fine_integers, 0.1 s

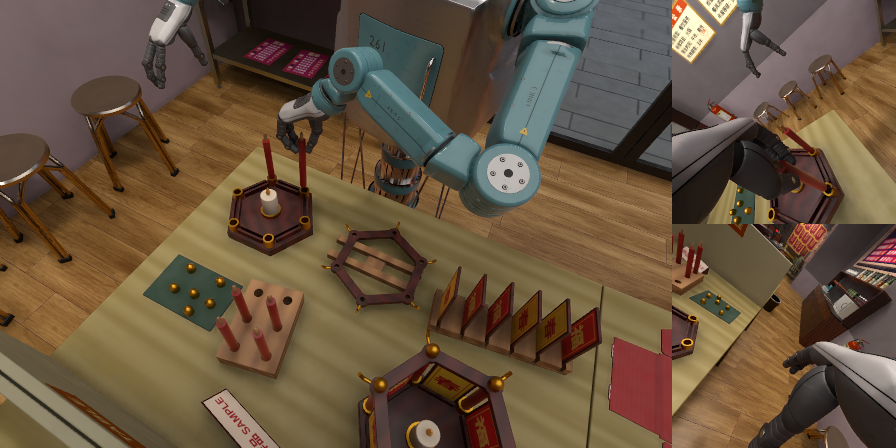R 400 -380 1035, 0 0 -100, 100 0 0, 96, tips 15 -12 123, 24 105 124, 6 106 125. L 354 -54 981, 0 0 -100, -46 89 0, 10, tips 15 -33 124, 24 -58 125, 7 -58 125. Base. Camera 762 377 1500, -47 -38 -80, -66 75 3
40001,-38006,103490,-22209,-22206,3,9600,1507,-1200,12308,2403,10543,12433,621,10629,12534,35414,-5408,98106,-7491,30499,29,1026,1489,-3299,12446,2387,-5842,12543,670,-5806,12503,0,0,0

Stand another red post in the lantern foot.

40008,-38006,103506,-22212,-22208,0,9600,1507,-1199,12308,2408,10548,12431,613,10630,12534,35413,-5409,97306,-7469,30517,18,0,1519,-3623,12376,2348,-5651,12482,667,-5714,12465,-3,1,0
